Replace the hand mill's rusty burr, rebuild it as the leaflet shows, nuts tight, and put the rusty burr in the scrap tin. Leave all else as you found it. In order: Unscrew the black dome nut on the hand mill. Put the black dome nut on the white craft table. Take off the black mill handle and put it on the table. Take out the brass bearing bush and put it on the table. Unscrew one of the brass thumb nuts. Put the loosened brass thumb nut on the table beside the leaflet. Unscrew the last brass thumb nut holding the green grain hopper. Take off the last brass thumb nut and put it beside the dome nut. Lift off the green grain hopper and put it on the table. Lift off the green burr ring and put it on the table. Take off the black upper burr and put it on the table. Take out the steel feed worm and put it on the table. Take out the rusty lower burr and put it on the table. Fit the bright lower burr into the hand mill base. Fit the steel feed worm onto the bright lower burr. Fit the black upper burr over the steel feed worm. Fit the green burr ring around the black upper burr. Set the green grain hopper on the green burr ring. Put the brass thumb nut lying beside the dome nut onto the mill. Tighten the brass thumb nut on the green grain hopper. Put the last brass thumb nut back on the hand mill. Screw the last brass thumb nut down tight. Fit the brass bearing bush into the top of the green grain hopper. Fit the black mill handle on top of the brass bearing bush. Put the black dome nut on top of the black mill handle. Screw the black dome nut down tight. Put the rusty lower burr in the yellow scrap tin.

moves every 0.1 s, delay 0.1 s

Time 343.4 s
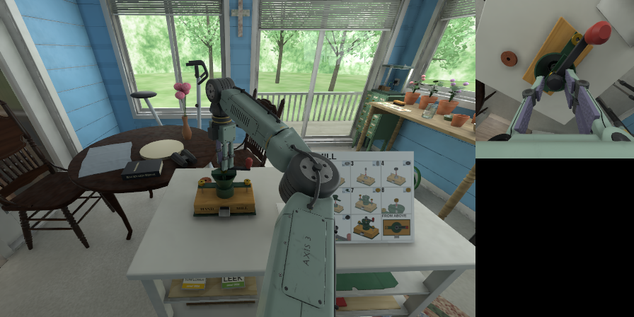C529 R487585397500600500570500429037e534555326

R500500500501441500500
R500500500500441500500e500503501
R500500500500440500500
R500500500500453500500
R500501500500476500500
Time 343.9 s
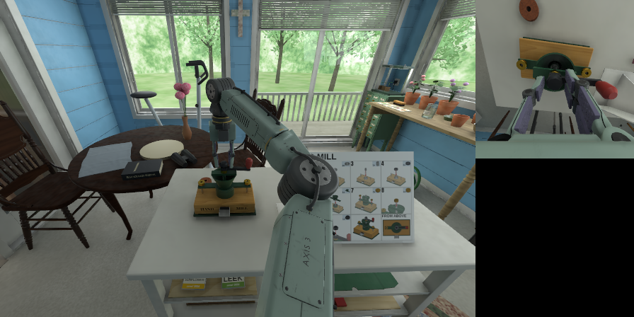C529 R487585397500600500597500525037e534557327

R500500500
hold
hold
R500500500500500500463
hold
hold
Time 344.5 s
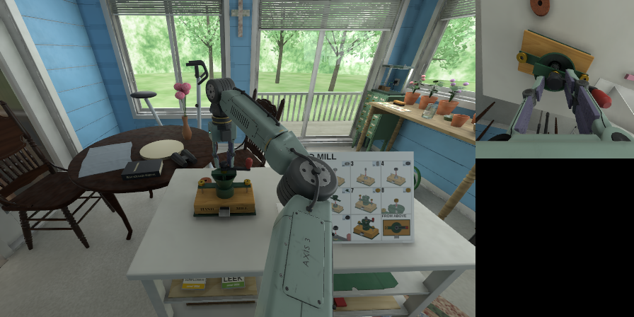C529 R487585397500600500593500536034e534558327

hold
hold
R500500500
hold
hold
